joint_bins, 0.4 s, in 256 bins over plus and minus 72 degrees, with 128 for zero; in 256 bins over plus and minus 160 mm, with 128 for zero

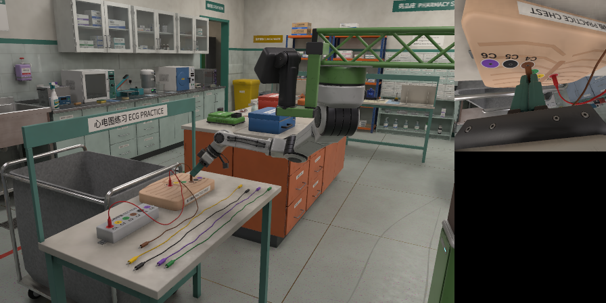R joints 66 59 -75 77 68 -57 -16, 965 -299 89, 61 23 -76, -30 95 4, 5. Torso joints 446. Base. Camera 245 1114 625, 35 -90 -26, -93 -37 1

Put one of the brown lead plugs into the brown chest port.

128 126 128 127 127 129 127 0 128 128 128 128
